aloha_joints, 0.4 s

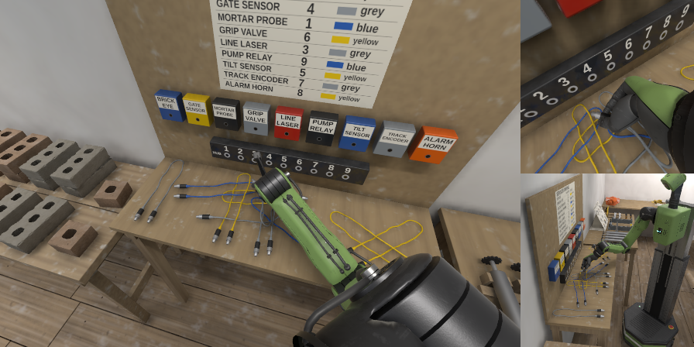R joints 7 24 110 -85 116, 544 -330 899, 67 25 -70, -1 -94 -35, 3, tips 18 34 124, 16 59 126, 6 45 62, -10 43 55. Torso joints 727. Base. Head -34 46. Camera 117 -46 1483, 58 -39 -72, -56 -83 0
[0.122, 0.413, 1.924, -1.477, 2.019, 0.03, 0.018, 0.034, 0.124, 0.016, 0.059, 0.126, 0.006, 0.045, 0.062, -0.010, 0.043, 0.055, 0.727, 0.000, 0.000, 0.000, -0.599, 0.800]

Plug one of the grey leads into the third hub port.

[0.146, 0.403, 1.918, -1.514, 2.075, 0.00, 0.018, 0.050, 0.118, 0.019, 0.043, 0.120, 0.006, 0.045, 0.062, -0.010, 0.043, 0.055, 0.727, 0.000, 0.000, 0.000, -0.599, 0.800]
